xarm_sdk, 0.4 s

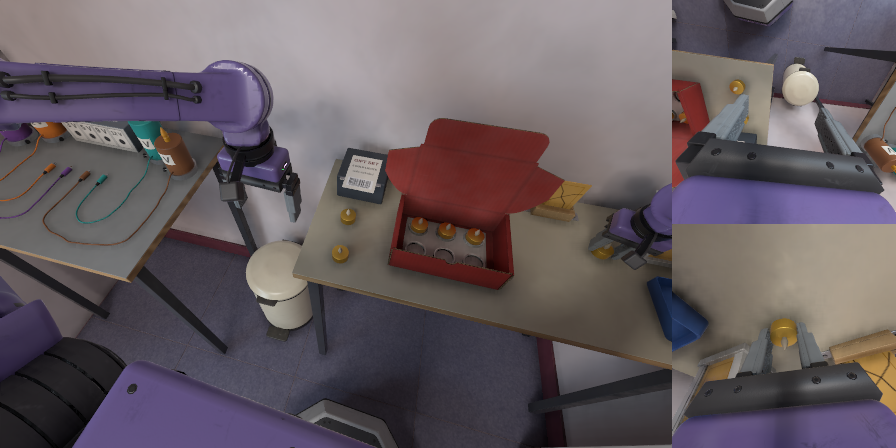R 654 -442 24, 24 -5 -97, 22 98 0, 36. L 419 245 193, 0 0 -100, 0 100 0, 94. Base. Camera 120 22 620, 56 18 -81, 30 -95 0
right.set_servo_cartesian([654.2, -442.1, 23.9, 180.0, 14.3, 167.4])
right.set_gripper_position(327)
left.set_servo_cartesian([419.5, 244.6, 193.1, 180.0, 0.0, 180.0])
left.set_gripper_position(850)
base.move(0.0, 0.0, 0.0)

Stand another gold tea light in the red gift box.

right.set_servo_cartesian([631.1, -395.3, 69.5, 180.0, 14.3, 168.5])
right.set_gripper_position(273)
left.set_servo_cartesian([419.5, 244.7, 193.1, 180.0, -0.1, 180.0])
